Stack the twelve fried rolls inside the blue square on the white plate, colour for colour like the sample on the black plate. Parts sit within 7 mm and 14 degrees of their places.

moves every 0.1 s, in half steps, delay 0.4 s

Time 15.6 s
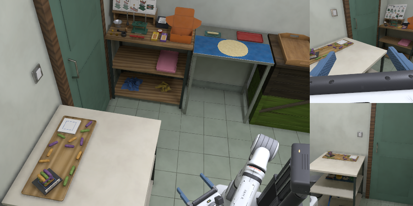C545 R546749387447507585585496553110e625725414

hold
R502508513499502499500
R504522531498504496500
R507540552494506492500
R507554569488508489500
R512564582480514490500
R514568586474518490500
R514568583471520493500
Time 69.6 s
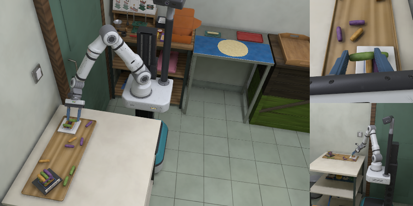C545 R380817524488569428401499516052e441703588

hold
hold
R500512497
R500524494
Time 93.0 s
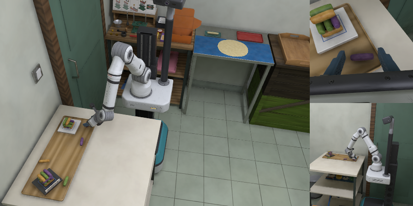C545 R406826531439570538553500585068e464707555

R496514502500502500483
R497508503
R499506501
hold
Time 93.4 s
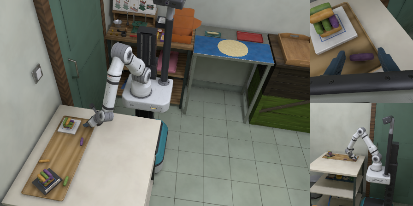C545 R405829531440570539555500584068e462709553

hold
hold
hold
hold
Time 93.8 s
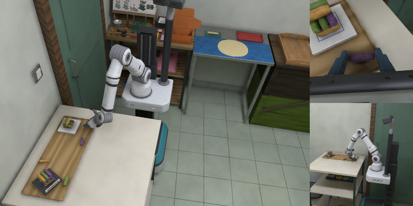C545 R405830532440570540555500583053e461710552

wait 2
R491480498500498500500
R481458497497494500500
R471442493494486500500
R464438489494474500500
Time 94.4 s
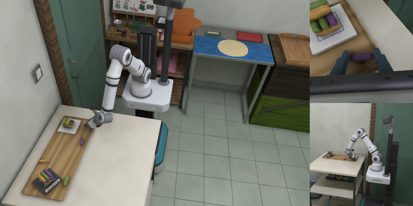C545 R405830532440570540555500583051e461710552

R453442484496466502500
R444454484499464501500
R434474483503468500500
R431490483506472500500
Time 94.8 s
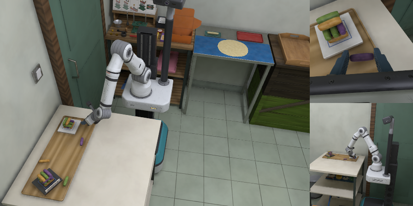C545 R398818529435571529543503590051e463704561

R438500484504478501500
R454500488503486503500
R474498493501492501500
hold
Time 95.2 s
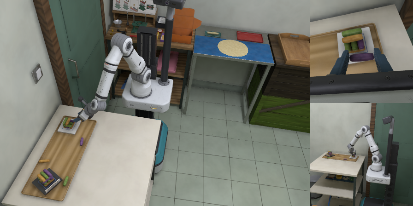C545 R387814526431570517524501597051e461702567

hold
hold
hold
R497512503
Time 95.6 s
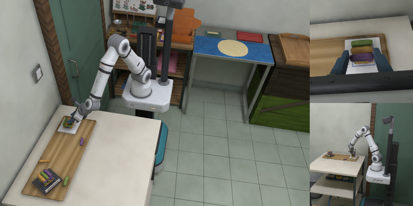C545 R380814525429570513517500598051e458703566

R496524504
R494528503
R496520502
R497512500
R499506501500500500517
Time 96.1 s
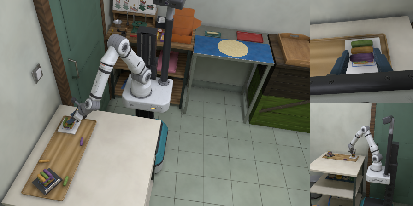C545 R380815525429570513517500598051e457704565

hold
hold
hold
hold
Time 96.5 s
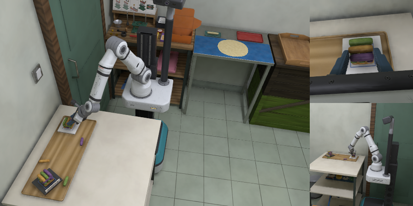C545 R379819525429570513517500598051e455705564

hold
R495478487
R488458475497496500500
R481452458493484499500
R476460449491472498500
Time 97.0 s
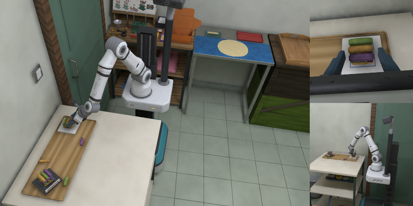C545 R379819525429570513518500598068e455705564

R473470440491464498500
R473480440491462498500
R475490442493460496500
R476494443496460496500
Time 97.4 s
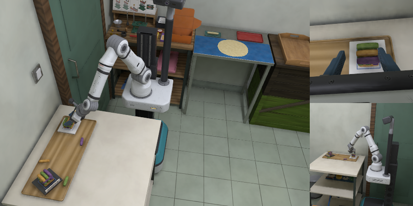C545 R376812519429570505510503599068e457703567

R478498444496460499500
R479498446496460499500
R481498447496460499500
R481498450496460499500
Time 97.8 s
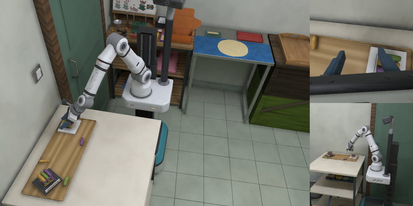C545 R370808505434572480479508598068e454703569

R481500450496460502500
R482498451497458503500
R484500453497460503500
R482500454496460504500
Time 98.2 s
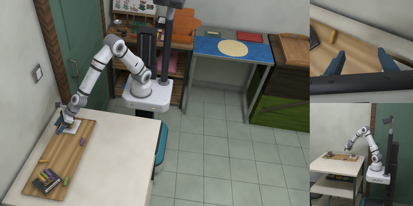C545 R367808495441572463456510589068e449706568

R481504453495460506500
R482506454495460506500
R484510455495460506500
R485514457495462506500
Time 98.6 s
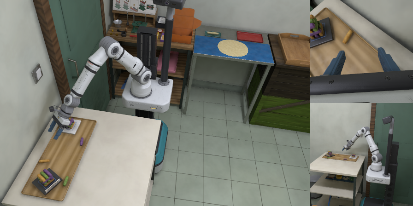C545 R363808484455570444429510570068e443710566

R485520457495462506500
R487526458496460507500
R487532461495460509500
R487536464493462507500
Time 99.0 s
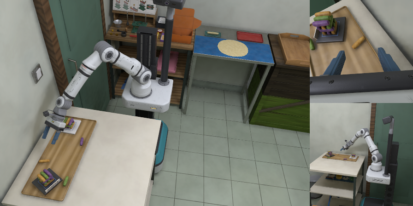C545 R360810474470566431412509546068e435717563

R490538466493464507500
R490540469493468507500
R492536476493474507500
R494530483496482504500
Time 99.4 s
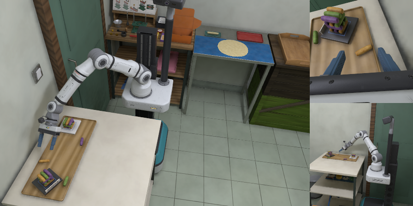C545 R357817466488563423402505519068e425729559

R497516492497490503500
hold
hold
hold
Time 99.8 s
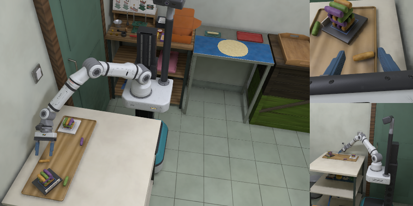C545 R355825460500559420400501500068e418741555

hold
R500510494
R500520492
R498522490
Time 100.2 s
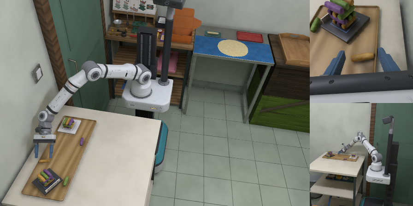C545 R355825460501559419400500498068e418742555

R498514493500500500483
R500508497
R500506500
R500502500
hold
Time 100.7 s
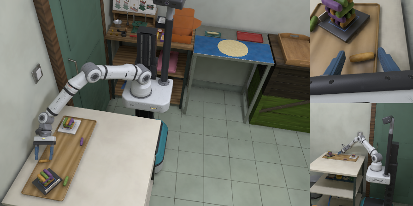C545 R355829458501559419400500498068e417746554

hold
R500502500
hold
hold
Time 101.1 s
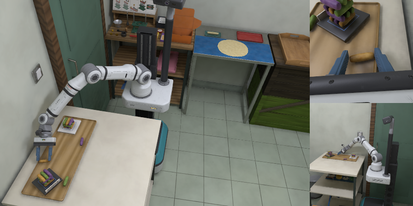C545 R355830458501559419400500498052e417746553

hold
R506484517
R513466533500502500500
R518442552497504500500
R521434563497504500500
R525432574499506501500
R528436582497508503500
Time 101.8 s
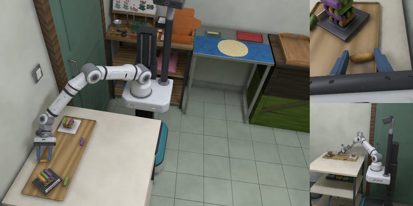C545 R356828460501559419400500498051e418741556

R531450591497510500500
R531468599499512499500
R534484602500512500500
R536494603501514499500
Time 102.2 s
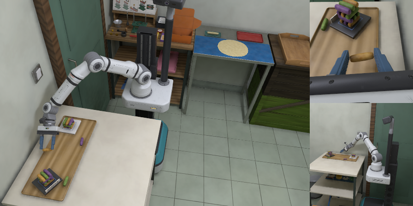C545 R360815474497557418400499503052e425724566

R534500605503516497500
R533502606504516498500
R531500599503514500500
R528500588501514499500
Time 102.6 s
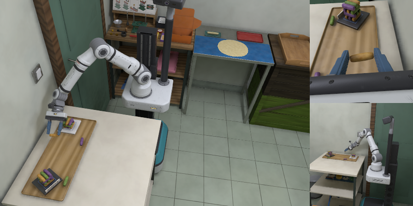C545 R367809495490556418401499511052e433711578

R523502570503512497500
R516502550504508498500
R508500527501504499500
R502500510500502500500
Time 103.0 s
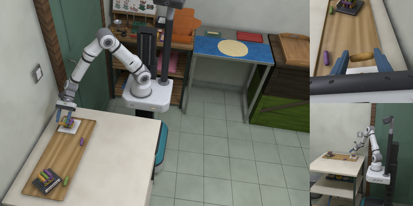C545 R374809516481557420403499523052e440703588

hold
hold
hold
R498508493
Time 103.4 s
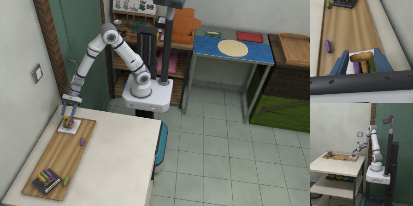C545 R376809525478558422404500528052e443701591

R495516485
R493520480
R494518483
R495516487
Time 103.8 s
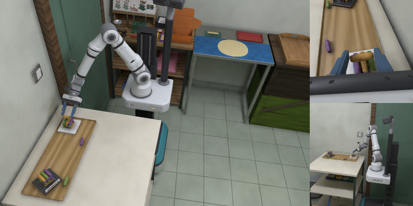C545 R376810525477559422404500528052e442701591

R497512489
R498508493
R500504497500500500516
hold
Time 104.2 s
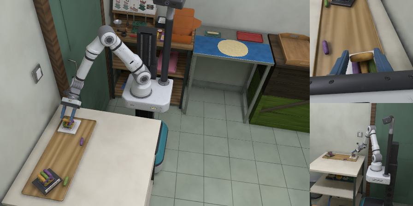C545 R375814521477559422404500528052e439704588

hold
hold
hold
hold
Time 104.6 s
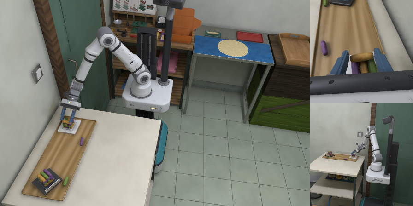C545 R375815520477559422404500528063e438705587

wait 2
R502480486
R507460469501502501500
R512450446506504503500
R514454426510508504500
R516466409514514505500
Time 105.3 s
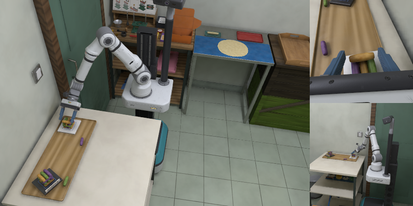C545 R375815520477559422404500528068e439704587

R520480401516520504500
R519492399518526501500
R517500399518530501500
R517502402514534502500
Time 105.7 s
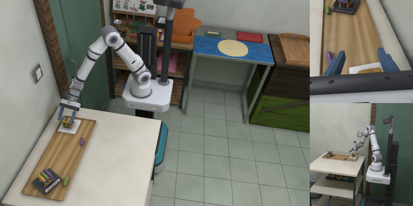C545 R378804505471563428406495533068e448700582

R516502409511536502500
R515498416510538504500
R512496419506538505500
R512498422502538507500
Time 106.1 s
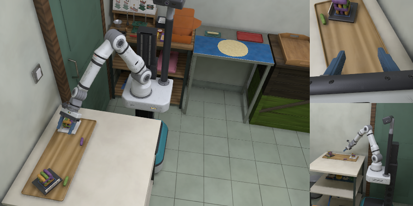C545 R382804484457570444415490552068e454703570

R511498426502538507500
R511500429499538507500
R511504432496538507500
R511512434495538509500
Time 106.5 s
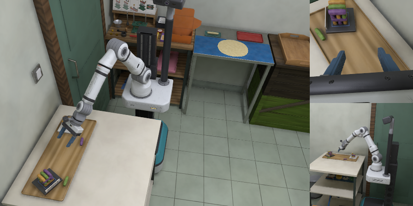C545 R385804468444572459430485570068e458709555

R511518434495538509500
R511528437493538507500
R511536440490536508500
R510546444489536509500
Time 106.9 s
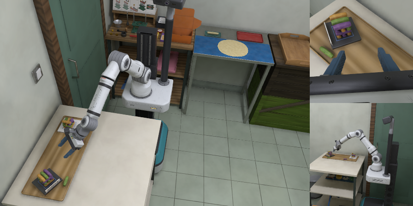C545 R387804454431568476453483587068e460721540

R510552447489536509500
R511556453488532508500
R508552459485528508500
R507542469485522505500
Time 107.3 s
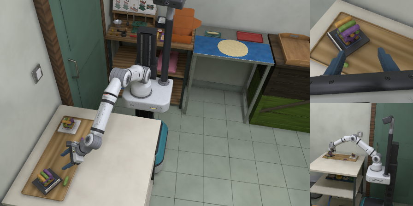C545 R390812439423563494482487598068e462741525

R505534477487514505500
R502516486492506503500
hold
hold
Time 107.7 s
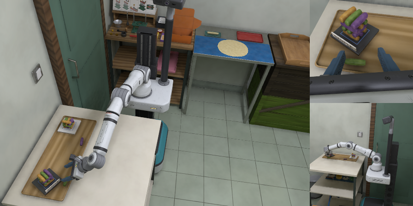C545 R392823431420560505504497600068e463766515

hold
R497512500
R493524502500498500500
R493528502
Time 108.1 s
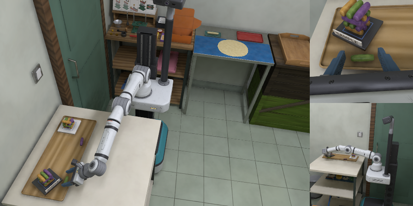C545 R393825429419559505507500600068e464771513

R496518502500498500483
R497512500
R497506500500500500500
hold
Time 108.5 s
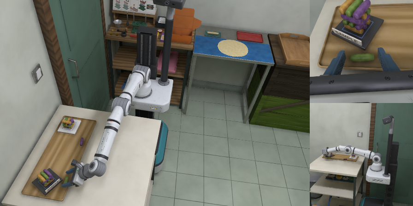C545 R392828429419559505506500600068e463772513

hold
hold
hold
hold
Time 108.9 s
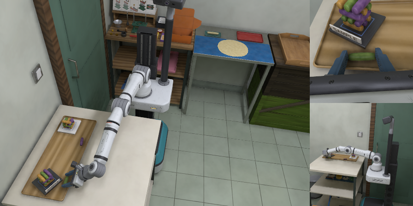C545 R391831429419559504506500600054e463774513

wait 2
R499478510503498500500
R497456519504494498500
R494432524507484498500
R493426529510474498500
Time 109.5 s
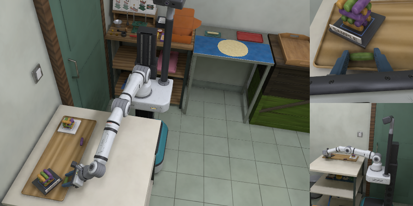C545 R391831429419559504506500600051e463774513

R494424533511468497500
R493426537511464497500
R492436544511464497500
R491446551510464495500
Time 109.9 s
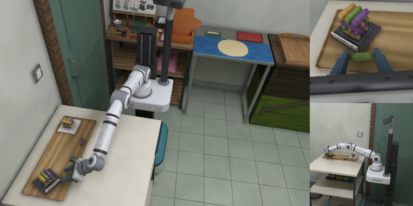C545 R390819433419559499495495600051e462754518

R490460558510464495500
R490470564510464495500
R490484567511464494500
R490492570510462492500
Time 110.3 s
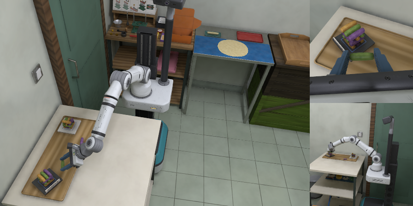C545 R388806442423562483469488594051e462730532

R489498571508462494500
R491500573505464494500
R492500574503464494500
R491500575503462494500
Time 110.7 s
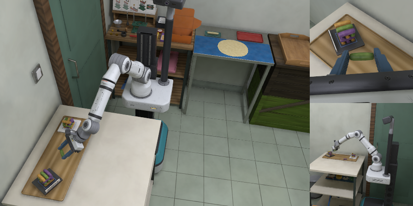C545 R386802456432566467444483581051e460715547

R489500580500462494500
R490502583497462494500
R490502588496462496500
R490502594493464496500
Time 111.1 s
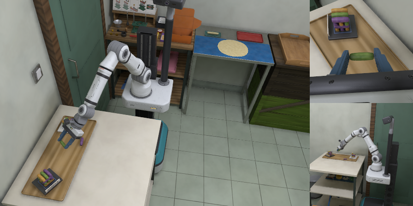C545 R384802471446569453424483563051e457706561

R489506598490466496500
R488510602488466495500
R486516601487470494500
R488522600485474492500
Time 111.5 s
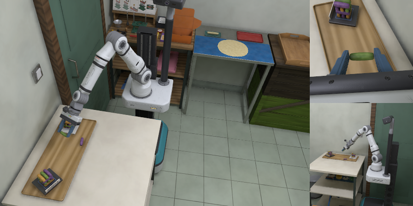C545 R381802489463569438409487540051e454701575

R487528591488480492500
R487528583488486492500
R490526564490492493500
R492518547494496495500
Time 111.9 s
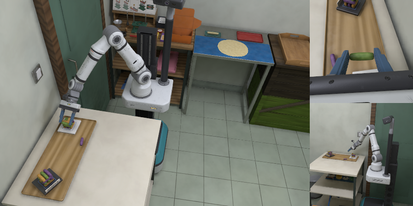C545 R378806513482563424402494518051e446701585

R497510524497498497500
hold
hold
hold
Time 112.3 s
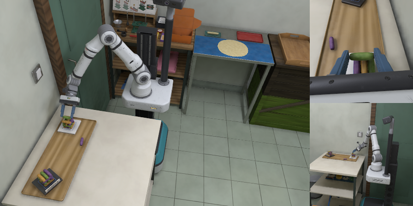C545 R376810525489559420401499513051e438703591

hold
R500512497
R498524493
R498528493
R498520496
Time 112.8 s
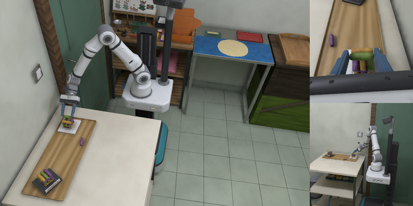C545 R376810526489559420401500513051e438704592

R500512497
R501506499500500500517
hold
hold
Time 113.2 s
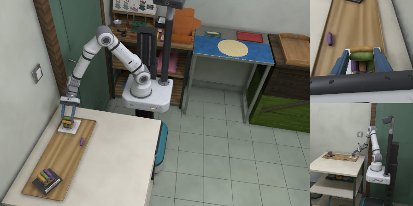C545 R376815525489559420401500513051e434706590

hold
hold
hold
hold
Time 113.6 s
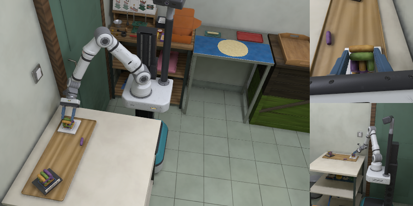C545 R376816525489559420401500513059e434707590

hold
R504480493501502499500
R511460485504506498500
R520450478508516497500
R523454472513524495500
R527464468515530492500
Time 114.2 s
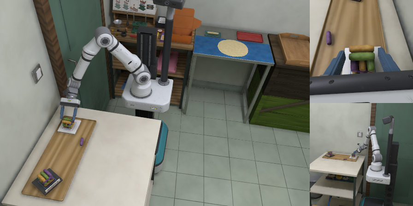C545 R376815524489559420401500514068e435706590

R530476465515534489500
R530486465514536491500
R530492465511536491500
R528496466510536492500
